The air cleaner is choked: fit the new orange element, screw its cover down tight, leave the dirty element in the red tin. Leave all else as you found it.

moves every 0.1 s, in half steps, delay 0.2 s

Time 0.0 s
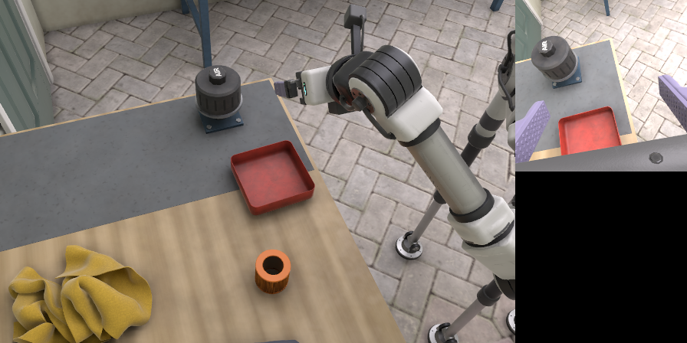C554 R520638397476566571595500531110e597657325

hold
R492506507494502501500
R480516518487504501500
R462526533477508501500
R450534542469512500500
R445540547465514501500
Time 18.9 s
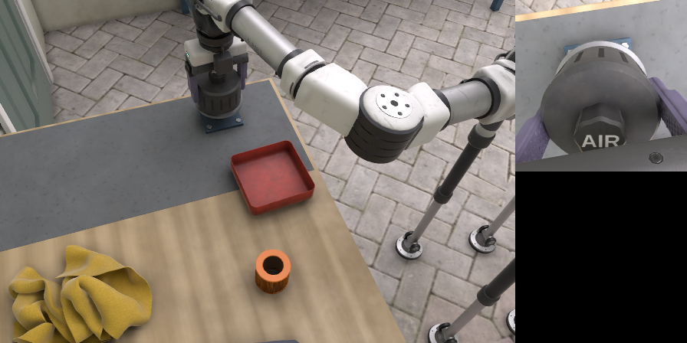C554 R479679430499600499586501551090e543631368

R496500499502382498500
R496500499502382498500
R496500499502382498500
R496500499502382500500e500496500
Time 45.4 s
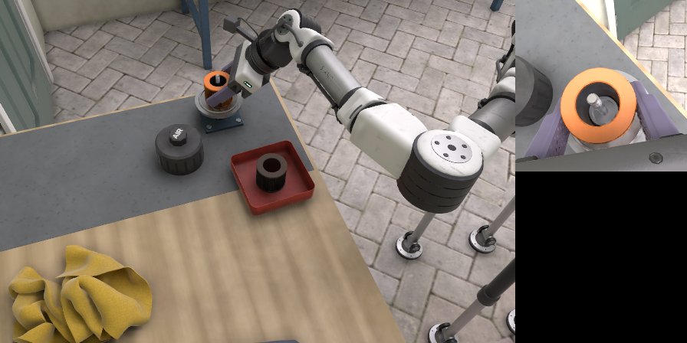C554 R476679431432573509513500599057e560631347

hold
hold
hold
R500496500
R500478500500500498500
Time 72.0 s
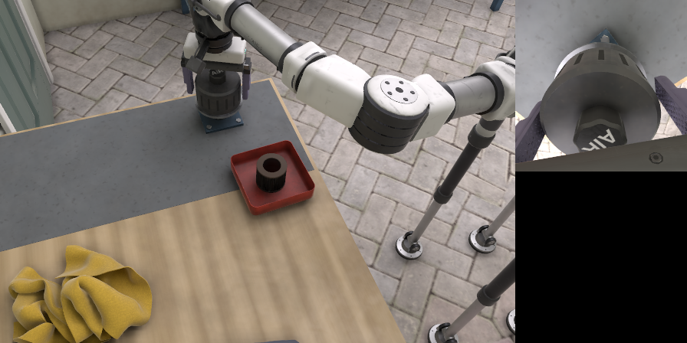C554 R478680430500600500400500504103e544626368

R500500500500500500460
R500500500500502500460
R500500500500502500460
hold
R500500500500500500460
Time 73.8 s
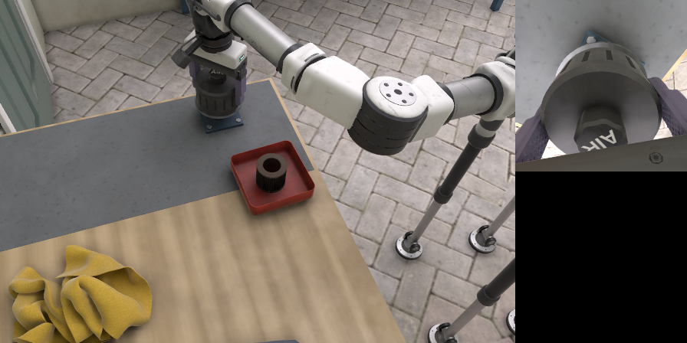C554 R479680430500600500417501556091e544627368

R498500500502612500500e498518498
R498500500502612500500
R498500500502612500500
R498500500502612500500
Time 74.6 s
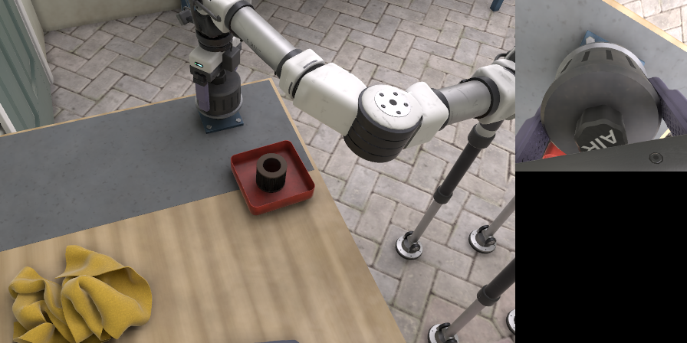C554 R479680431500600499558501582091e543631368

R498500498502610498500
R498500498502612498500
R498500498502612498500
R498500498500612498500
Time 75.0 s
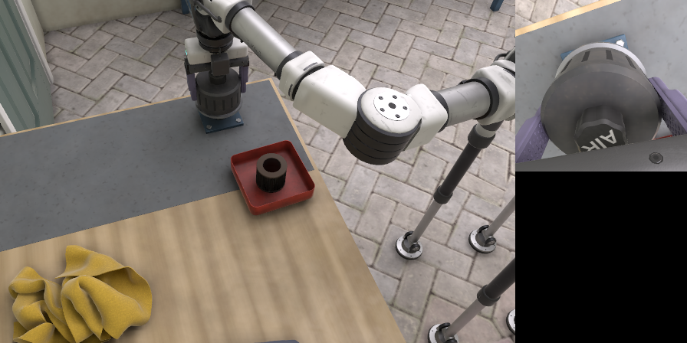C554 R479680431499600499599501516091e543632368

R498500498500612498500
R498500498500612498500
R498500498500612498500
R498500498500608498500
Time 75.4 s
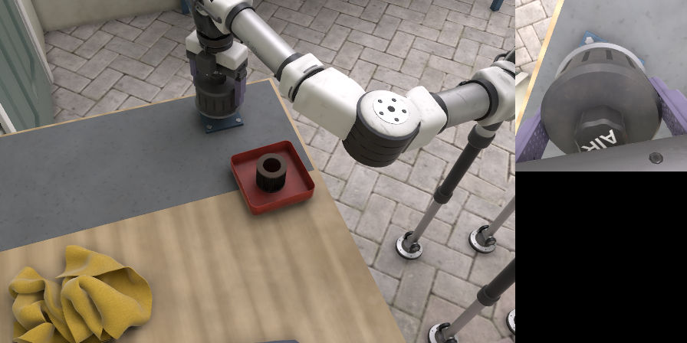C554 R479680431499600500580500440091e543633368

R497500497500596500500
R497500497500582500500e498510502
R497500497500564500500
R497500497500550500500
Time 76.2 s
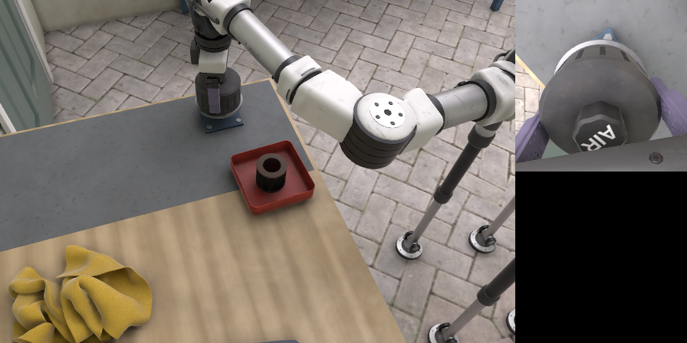C554 R478680431500600500496500400091e542635368

R502500498500510500519
hold
hold
hold
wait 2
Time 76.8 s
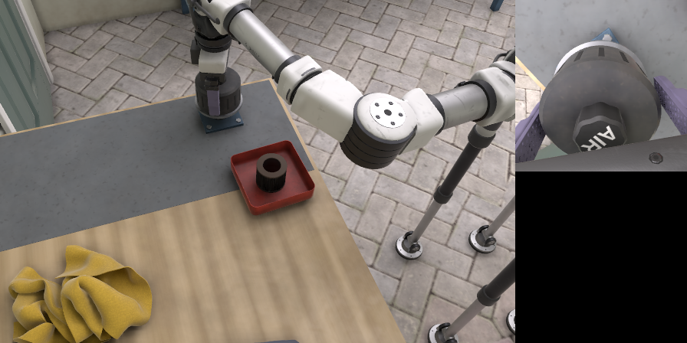C554 R478680430500600500494500400109e542635368

R500496500
R500480500
R500458500
R500434500501502504500e506454501
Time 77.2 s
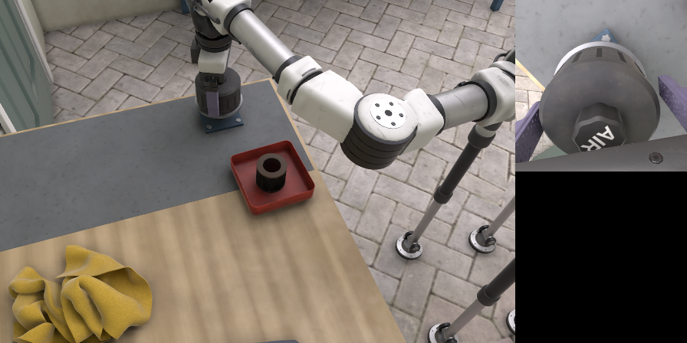C554 R478679430500600500492500400110e543635368

R502416500502502509500e515434495
R509406498502500517500
R521404496503500523500
R544416493503500525500
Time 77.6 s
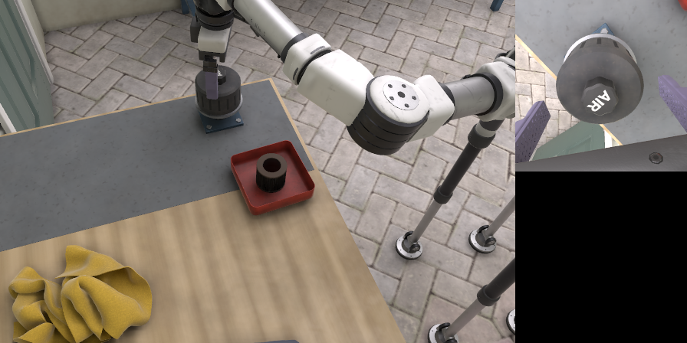C554 R478665430495600501491500400110e544627368

R563430491503500525500
R572448491504500521500
R568462490502500517500
R551476493501500513500
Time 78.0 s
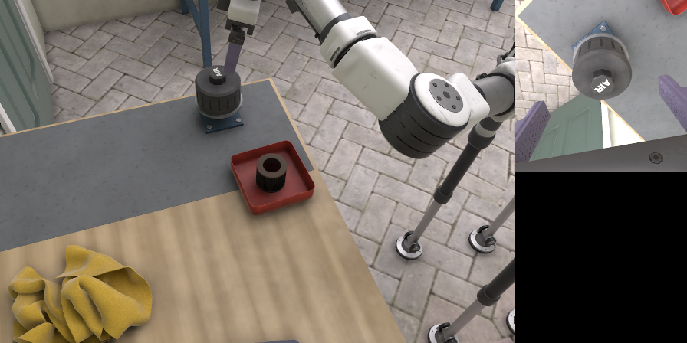C554 R488648429477597503491501400110e552617359

R534484495502500509500
R517492498
hold
hold
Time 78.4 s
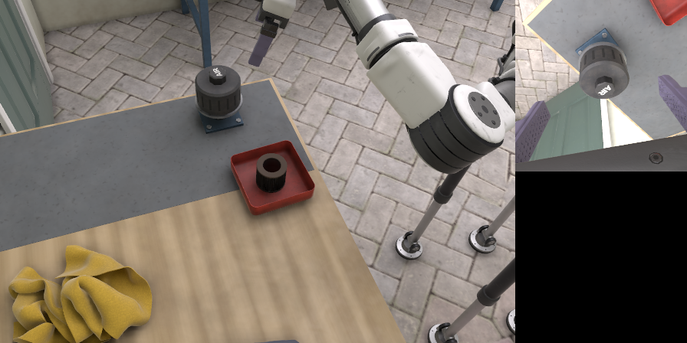C554 R498643428469595504491502400110e560614351

hold
hold
hold
hold
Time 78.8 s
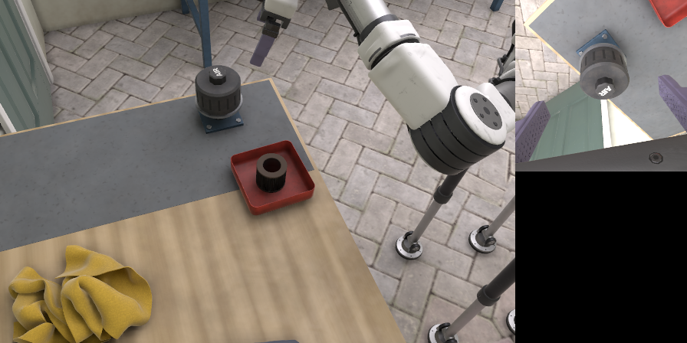C554 R498643428469595505491502400110e561615351

hold
hold
hold
hold
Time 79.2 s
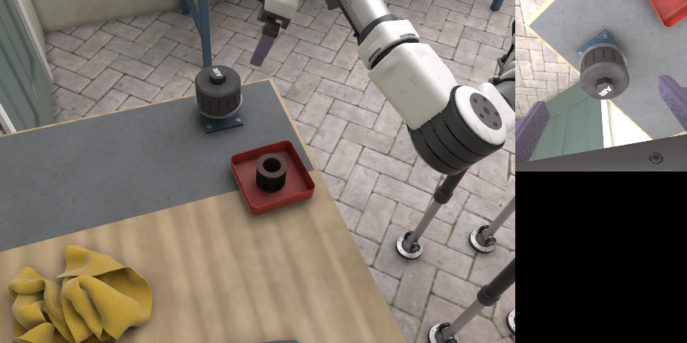C554 R498643428469595505491502400110e561615351

hold
hold
hold
hold
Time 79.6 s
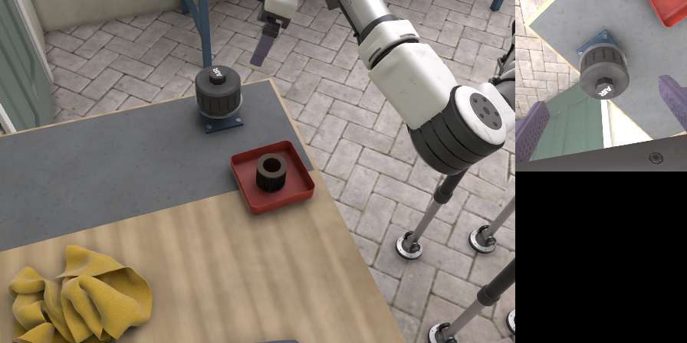C554 R498643428469595505491502400110e561615351

done
